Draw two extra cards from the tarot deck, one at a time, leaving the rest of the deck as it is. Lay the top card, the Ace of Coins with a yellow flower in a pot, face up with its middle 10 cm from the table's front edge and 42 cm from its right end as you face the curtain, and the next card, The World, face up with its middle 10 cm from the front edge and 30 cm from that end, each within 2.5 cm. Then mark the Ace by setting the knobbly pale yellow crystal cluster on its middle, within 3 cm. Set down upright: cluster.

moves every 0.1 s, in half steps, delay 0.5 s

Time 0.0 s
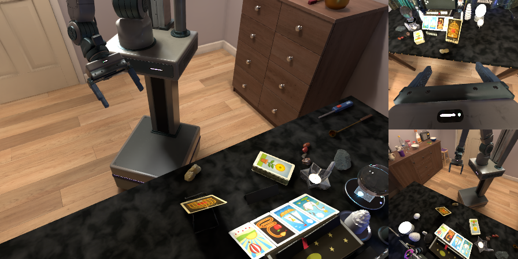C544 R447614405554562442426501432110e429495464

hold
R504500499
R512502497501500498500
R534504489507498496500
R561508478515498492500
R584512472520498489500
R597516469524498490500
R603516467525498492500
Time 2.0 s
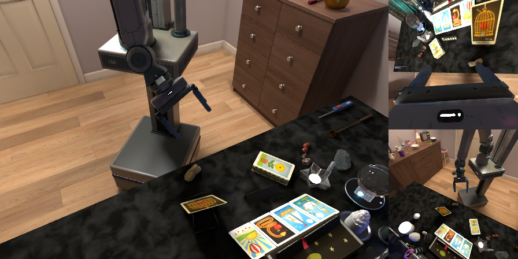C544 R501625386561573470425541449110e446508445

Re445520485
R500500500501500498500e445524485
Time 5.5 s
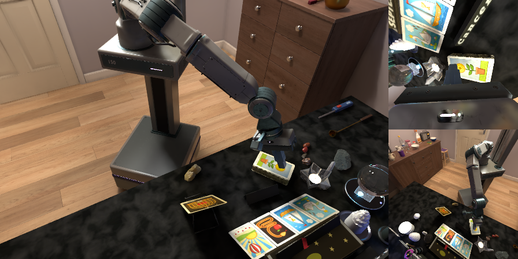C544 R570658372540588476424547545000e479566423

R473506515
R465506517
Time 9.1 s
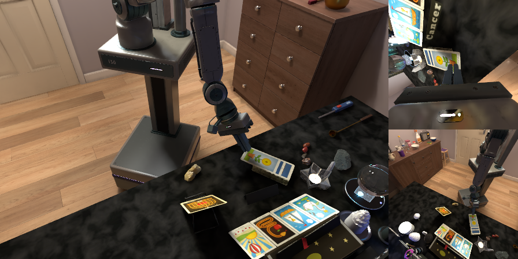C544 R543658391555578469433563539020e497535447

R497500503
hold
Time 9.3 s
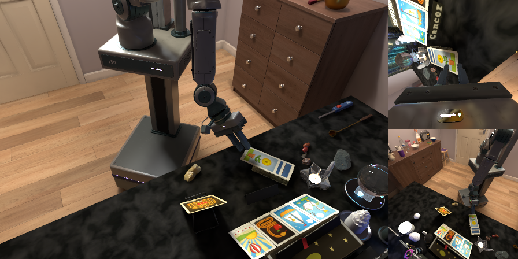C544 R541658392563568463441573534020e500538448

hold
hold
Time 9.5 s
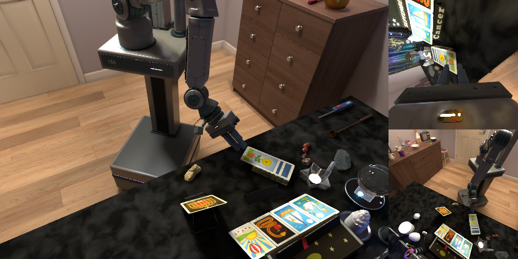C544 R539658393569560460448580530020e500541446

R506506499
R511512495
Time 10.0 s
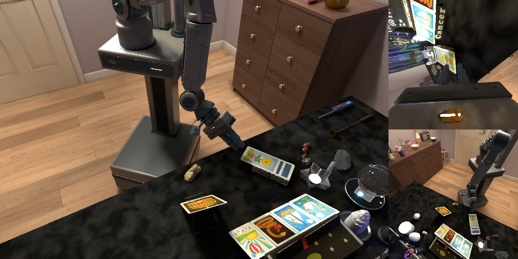C544 R539658393571558459450582529020e500542446

R520512491500502500500
R511492495
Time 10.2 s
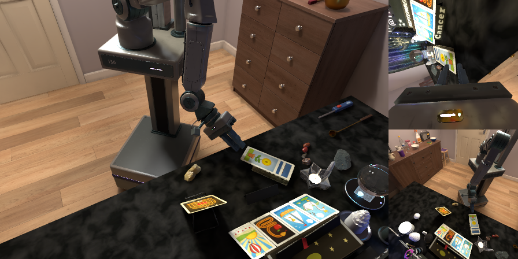C544 R540660393571558459450582529020e501543445

R504480499
R500470500
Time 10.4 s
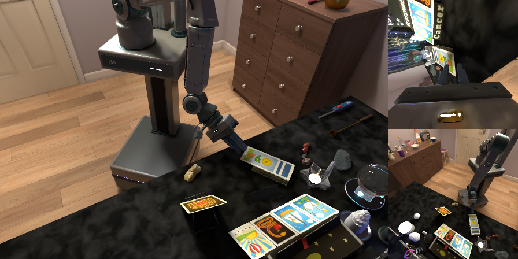C544 R543662391571558459450582529020e502546445

R500466500500500500480
R500474500
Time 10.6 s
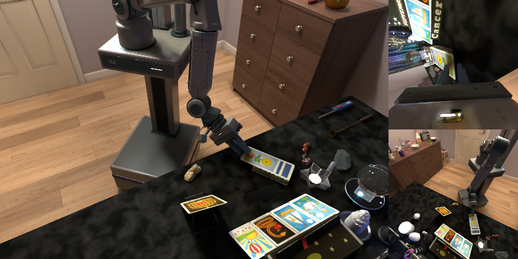C544 R545664390570558459450582529020e503548445

R500486500
R498492500
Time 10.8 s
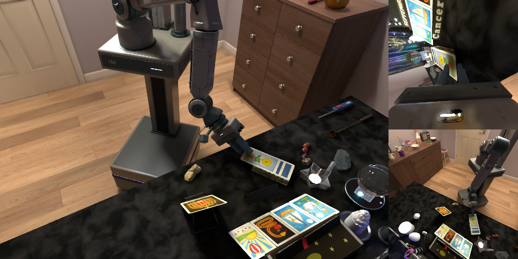C544 R546662390570558458450582529020e503546446

R500488498
R501478498e498484509
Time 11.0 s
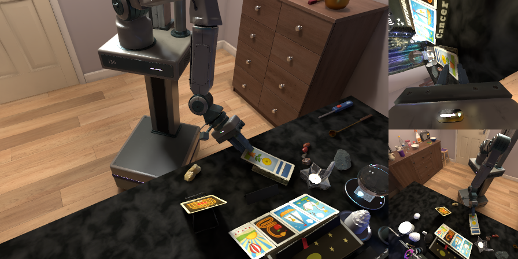C544 R546659390570558458450582529015e502543446

R505468497e497476513
R510452498e489464515
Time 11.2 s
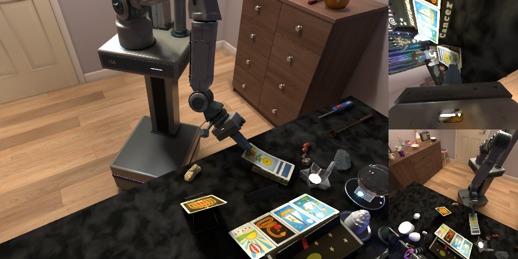C544 R546657390570558458450582529000e501542447

R509442496e483456515
R507454496e486466512
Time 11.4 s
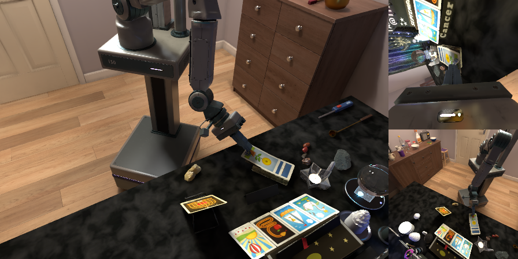C544 R546656390570558458450582529000e501541447

R503474497
R501490498
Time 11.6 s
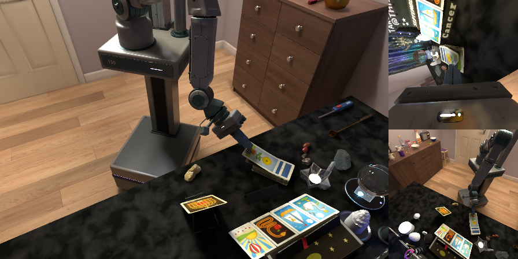C544 R546653390570558458450582530000e501538448

hold
R500498500
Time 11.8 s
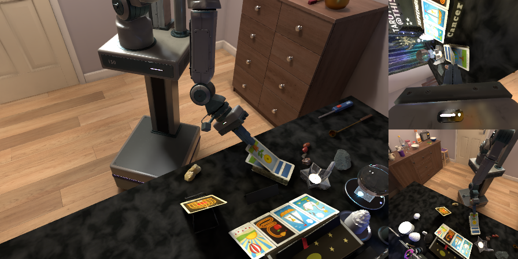C544 R547646389570558458450582529000e499533450

hold
hold
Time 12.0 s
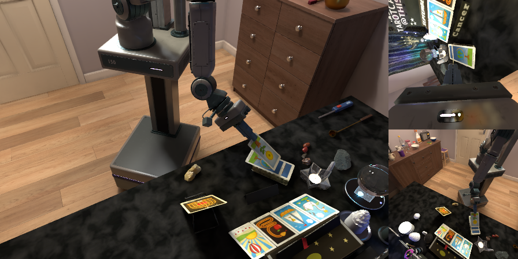C544 R548643389570558458450582529000e498531451

R493496498500500502500
R480490493503502505500
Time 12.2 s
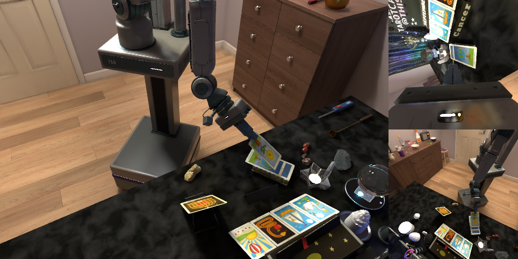C544 R548643389570558458450582529000e498531451

R451478486507508513500
R424468478511512518500
R406462470514514521500e438442501
R396464467516514523500e431446497
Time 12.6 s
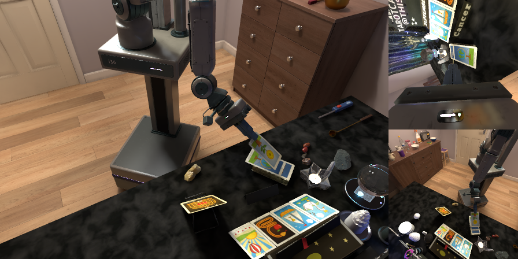C544 R548643389570558458450582529000e497530451

R394470463516516523500
R393474461514516521500
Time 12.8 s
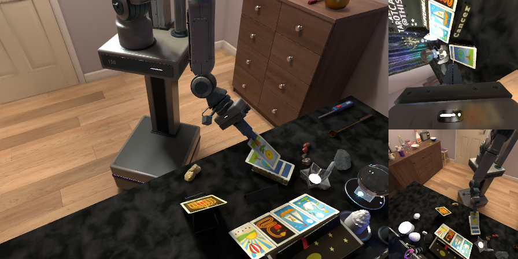C544 R545642388568560459448580532000e495527451

R393482459512516515500
R395488459509516510500
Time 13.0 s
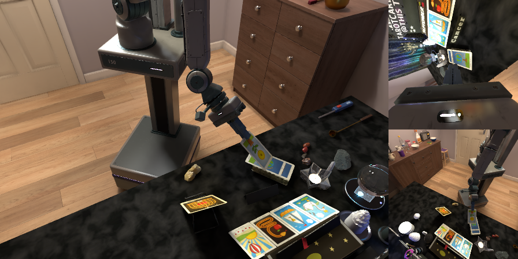C544 R536638386562567458445574538000e488521451

R396496456506516507500e459496484
R400502455500516502500
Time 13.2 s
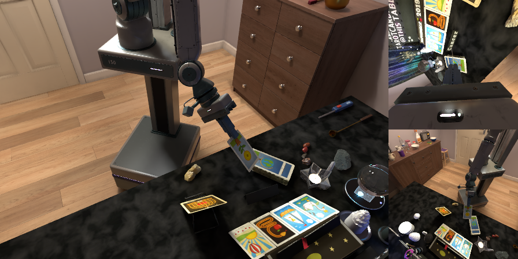C544 R525634382553574460441567545000e480515451

R401510453497516497500
R401516451492516494500
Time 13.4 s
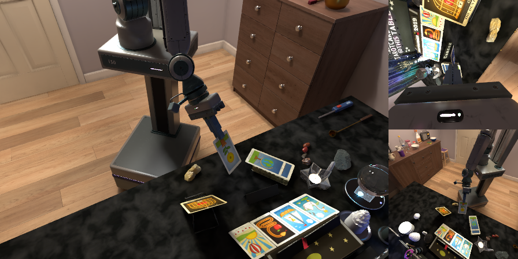C544 R513632378545580460439560552000e472512449

R402522449487516491500
R406528448484516487500
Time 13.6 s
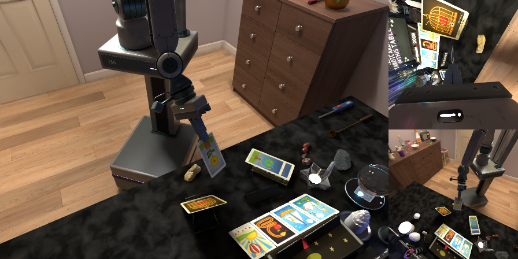C544 R502631374541582460441557557000e467512447

R408534445480516485500e483554449
R411540444475514482500
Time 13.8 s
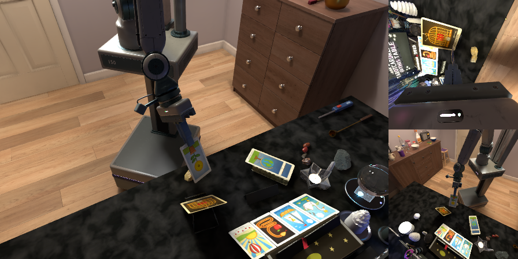C544 R491631369538582458444557561000e463513444

R416546445473514482500
R416550447473514482500
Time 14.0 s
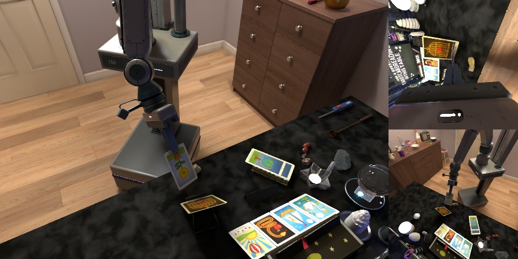C544 R480633364538580453450560562000e460515441

R426554455473512484500
R442560465478510487500e469590452
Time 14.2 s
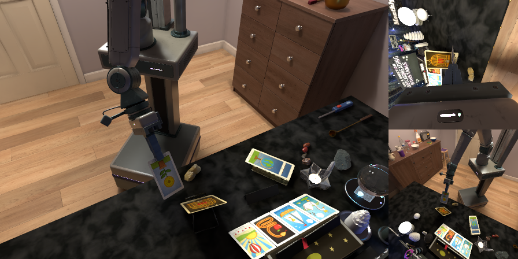C544 R470636359539575446457567561000e457521435

R466560482486506493500
R484558496493504498500
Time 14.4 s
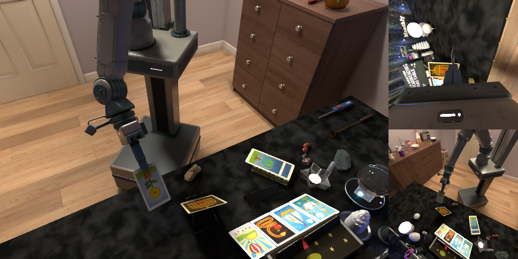C544 R461641353540566437464575556000e454529429

R495554503498502499500
R497548505
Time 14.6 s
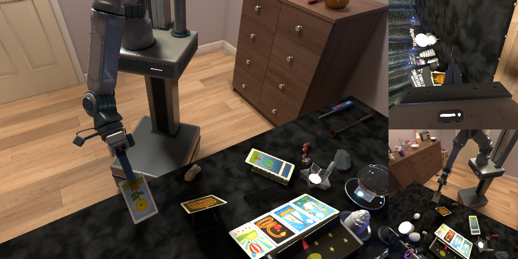C544 R452646347540557429472582550000e449538423

R501532504
R500516502e505516497
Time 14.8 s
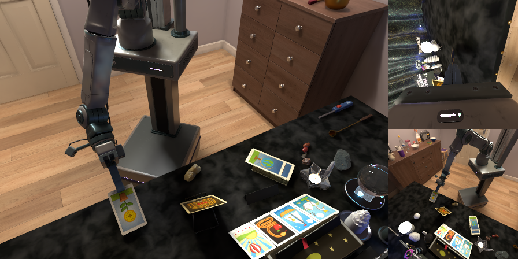C544 R446653344540550423477586544000e447547419

hold
hold
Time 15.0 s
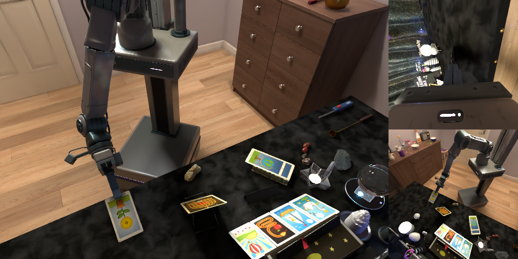C544 R445659344540549422477587543000e446552417

hold
R498500507500500500513
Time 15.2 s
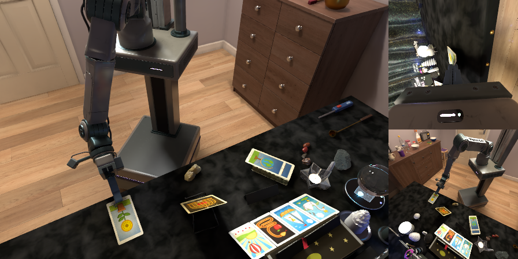C544 R445664344540548422478588543000e445555416

R492500517
R483500529
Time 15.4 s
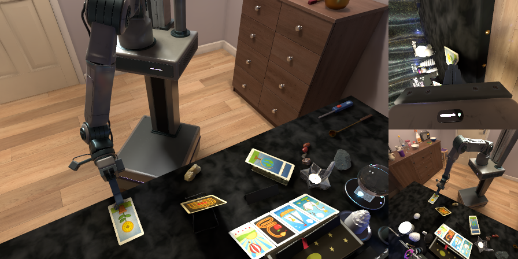C544 R445665345540548422478588543000e446556416

R479500538
R482500534
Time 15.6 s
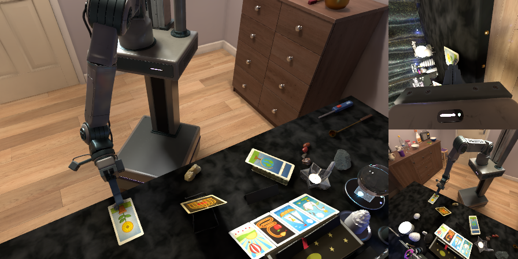C544 R445665344540548422478588543000e446556416

R488500519
R494500510
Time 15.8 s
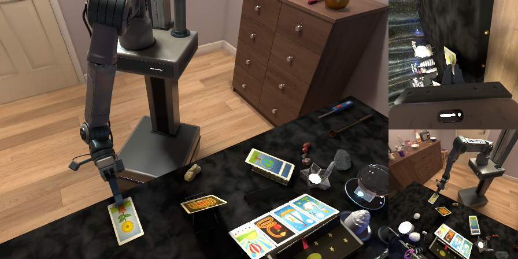C544 R445665345540548422478587543013e446556416

hold
hold
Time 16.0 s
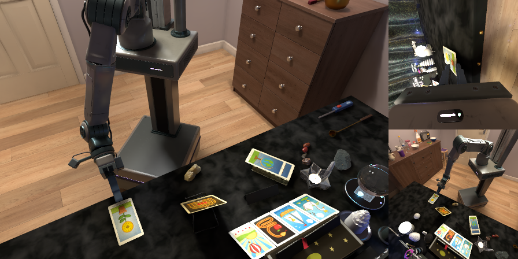C544 R443665349540548422478587543013e444555416

hold
R502488500502500500500
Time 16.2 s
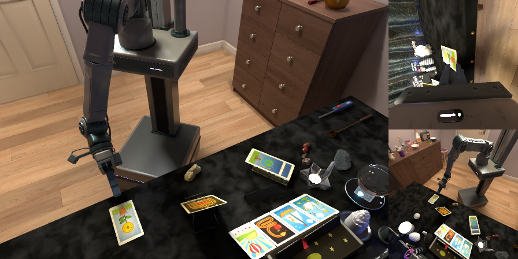C544 R441665352540548422478588543013e443555416

R504472501502500501507e513472509
R521448509507496504500e526442520
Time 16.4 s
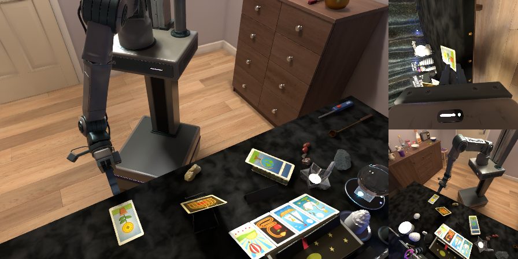C544 R441665353540548422478588543013e443555416

R539434517515492509500e536416534
R560444526522490513500e546412544
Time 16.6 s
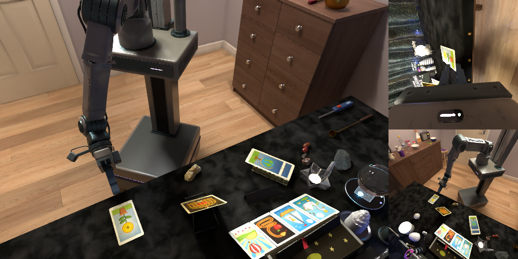C544 R441665353540548422478588543013e443555416

R575468535527488518500e553424546
R586482538530486519500e553436544
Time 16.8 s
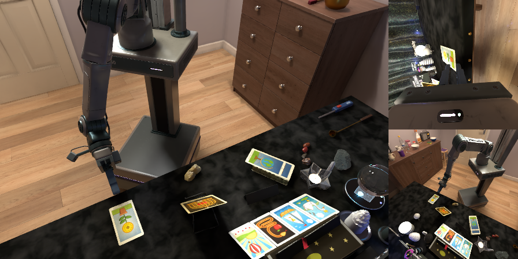C544 R441663353540549422478587544013e444552417

R591488541530486519500e550446543
R594490544526484520500e546456542
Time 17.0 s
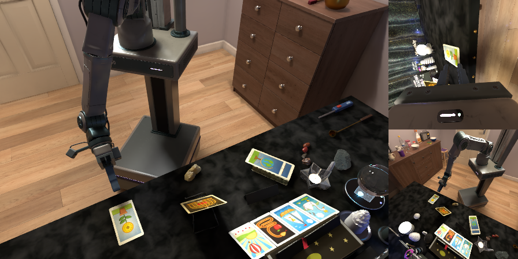C544 R444657354540552425475585546020e448543420

R598494545523482517500e539464538
R600496543518484514500
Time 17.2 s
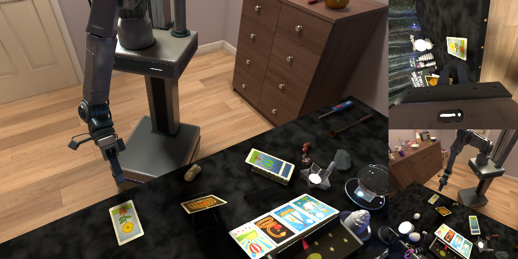C544 R451652357540561432469579552020e453535425

R599498541513484511500
R602502542508482506500
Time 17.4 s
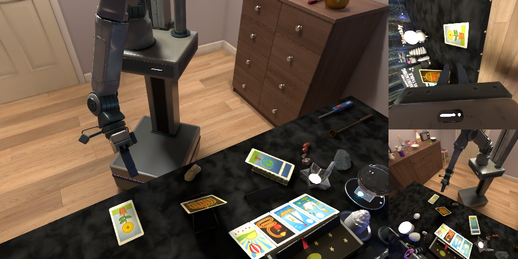C544 R460651361539571441461571559020e459529430

R602504542502482501500
R604508542497484497500
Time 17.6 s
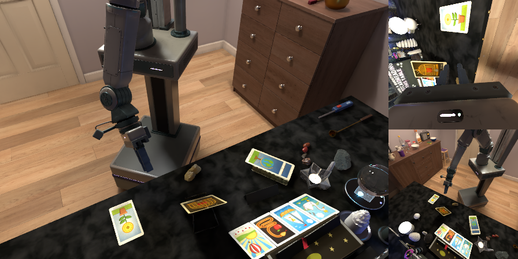C544 R471650366537578450452562562020e464525434

R603510540492484492500
R605514539488482486500e572526525
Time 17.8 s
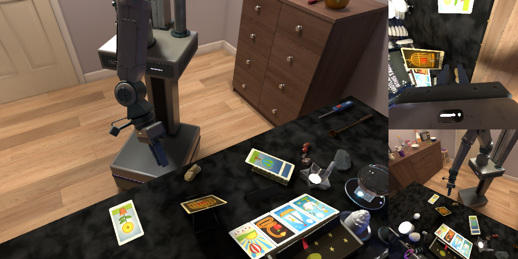C544 R481650370536583457446556563020e467523436

R605516537487484481500e574534522
R606518537483484475500e570544517
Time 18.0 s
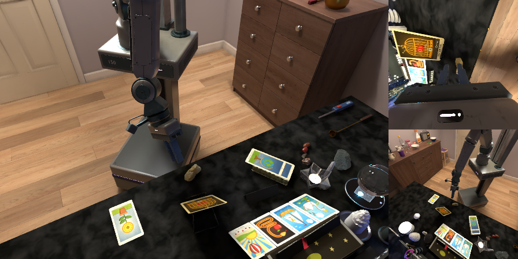C544 R492650374537585462441553560020e471523438

R603520538483484473500e563552513
R594522536483484473500
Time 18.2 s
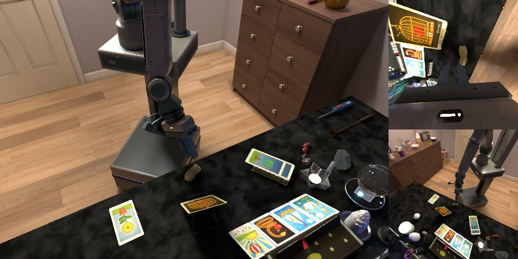C544 R504651379541583463438555556020e478524441

R582520531485486475500
R554514519489492482500
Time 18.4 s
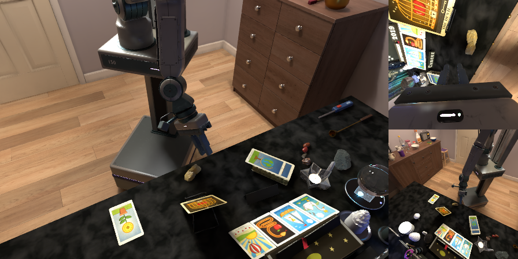C544 R515652382548579462438561549020e486528443

R530508511493496489500
hold
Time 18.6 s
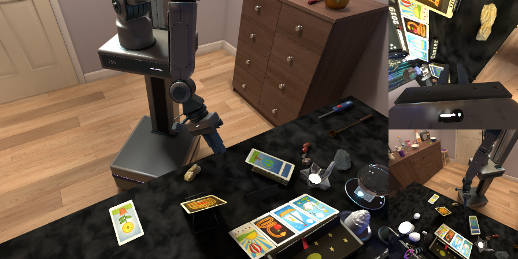C544 R526654386557572460441569541020e493533444

R502500501
hold
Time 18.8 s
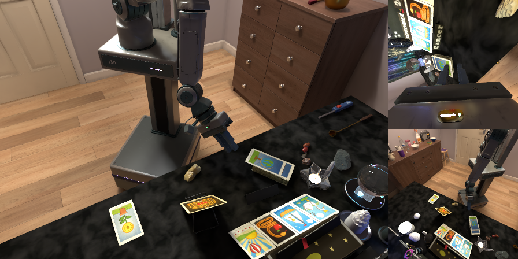C544 R536657390565564459446577534020e497539445

hold
R503506497
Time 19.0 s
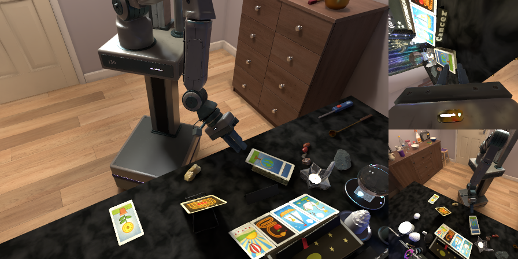C544 R541658391570559459450581530020e499541445

R511514493
R524524488
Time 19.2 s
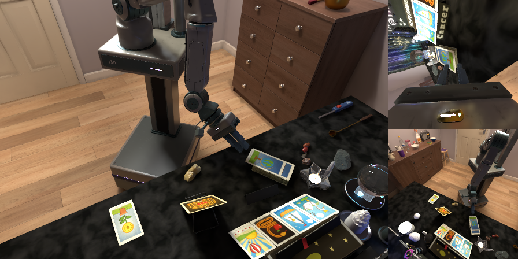C544 R542658391571557459450582529020e499542444

R533528485e513534495
R533522485e514530498
R524512488e508518500
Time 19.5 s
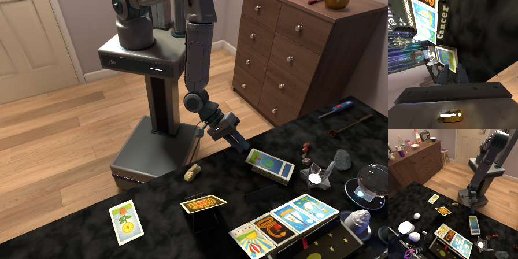C544 R542658391571557459450582529020e499542444

R513494493e503500503
R505478497e497484505
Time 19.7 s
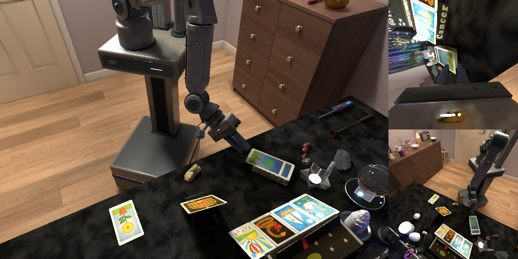C544 R544660390571557459450582529020e500545444

R500468500e493474506
R498468500500500500480e491472506
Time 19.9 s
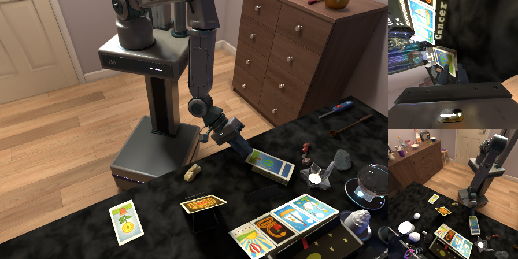C544 R548663388571557459450582529020e502548443

R500474500e493480504
R500486500e497488503
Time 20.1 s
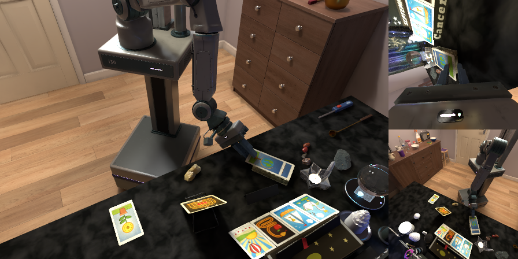C544 R550664387571557459450582529020e502549443

R500490500e499492502
R500488500e499492502
